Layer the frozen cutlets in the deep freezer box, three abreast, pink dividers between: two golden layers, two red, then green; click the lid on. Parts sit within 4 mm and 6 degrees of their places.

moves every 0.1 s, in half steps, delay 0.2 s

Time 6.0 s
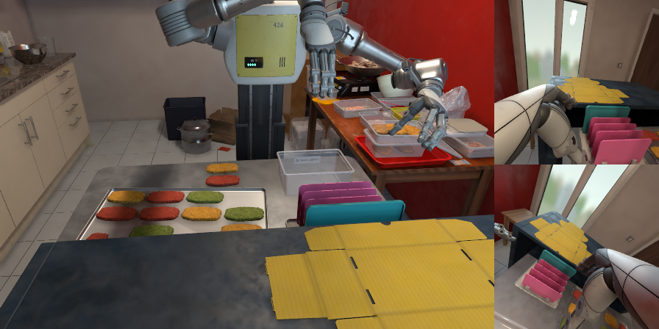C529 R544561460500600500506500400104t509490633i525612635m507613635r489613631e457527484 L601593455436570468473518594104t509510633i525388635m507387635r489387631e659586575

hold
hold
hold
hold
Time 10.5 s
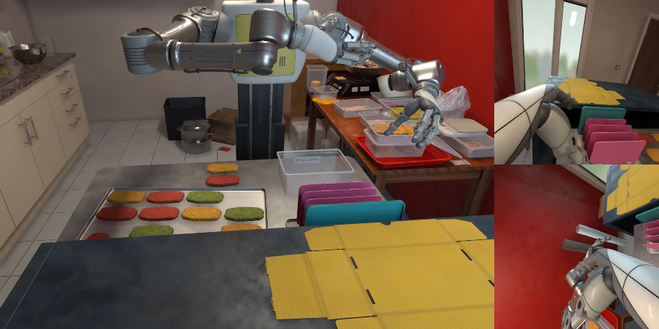C529 R566532479577483561560553440104t509490633i525612635m507613635r489613631e429545486 L599592455435568468473518594104t509510633i526388635m507387635r489457572e659586574

R422506340574578470500e470518512
R401544343575580476500e475522512
R383578356574582483500e475520512
R368606376575582492500e475514512
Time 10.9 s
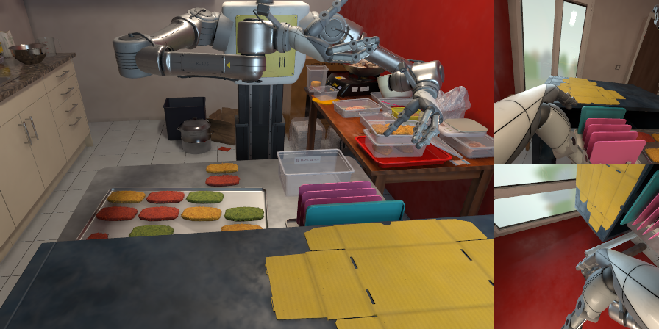C529 R556524444584446499544570444104t509490633i525612635m506613635r489613631e423549489 L599593455434568468473518594104t509510633i526388635m506387635r489457572e659587574

R353636401577582500500e475512512
R341658424578582510500e482504508
R342666443576576522500e494488501
R359652462573564528500e505476496
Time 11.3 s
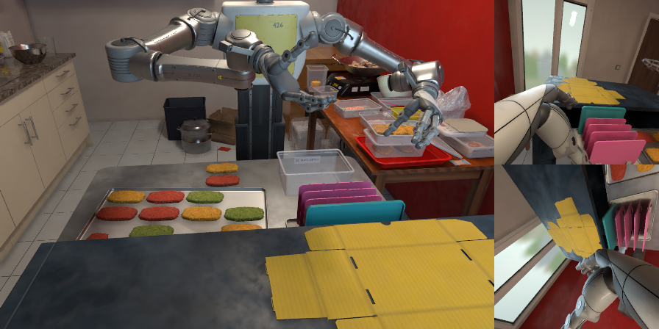C529 R529545415560461430523592468104t509490633i525612635m506613635r489613631e416552492 L598593455434568468472518594104t509510633i526388635m506387635r489457572e659587574

R375628476569550530500
R390608496568538528500
R399592516566532524500
R409576533565528521500e519464489
